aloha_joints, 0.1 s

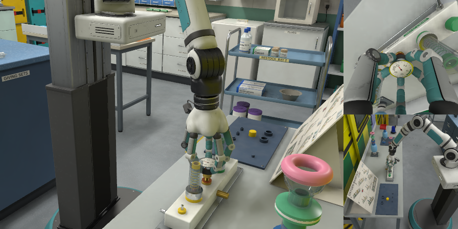R joints 38 56 92 7 28 -37, 534 -348 91, 10 -1 -99, 99 -11 10, 45, tips 0 -29 146, 28 -9 146, 18 25 146, -18 25 147, -28 -9 146. Torso joints 814. Base. Camera 720 -1065 515, -35 86 -38, 92 39 4
[0.657, 0.969, 1.601, 0.119, 0.486, -0.650, 0.28, 0.000, -0.029, 0.146, 0.028, -0.009, 0.146, 0.018, 0.025, 0.146, -0.018, 0.025, 0.147, -0.028, -0.009, 0.146, 0.814, 0.000, 0.000, 0.000]

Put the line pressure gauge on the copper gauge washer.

[0.657, 0.982, 1.596, 0.120, 0.478, -0.652, 0.19, 0.000, -0.014, 0.140, 0.013, -0.003, 0.139, 0.007, 0.009, 0.138, -0.007, 0.008, 0.137, -0.012, -0.005, 0.139, 0.814, 0.000, 0.000, 0.000]
